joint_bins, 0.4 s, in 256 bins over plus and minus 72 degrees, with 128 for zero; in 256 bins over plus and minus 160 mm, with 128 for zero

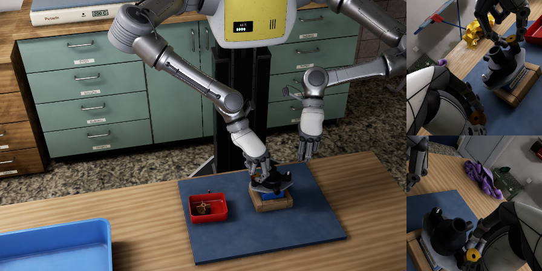R joints 88 50 -105 101 -127 34 -116, 606 -99 131, -1 0 -100, 87 50 -1, 17, tips 16 33 133, 26 64 134, 7 68 135, -11 47 60. L joints 58 47 -87 127 20 -74 88, 538 68 126, 0 0 -100, -96 28 0, 17, tips 16 -34 134, 27 -67 135, 7 -67 135, -11 -47 60. Torso joints 741. Base. Camera 1642 -366 1061, -80 9 -59, 13 99 -3

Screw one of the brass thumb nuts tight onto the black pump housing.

122 117 141 131 119 181 182 4 128 128 128 128 128 128 128 128 128 128 128 128 128 128 128 128 128 128 128 4 128 129 129 128 127 128 128 127 129 128 128 128 128 128 128 128
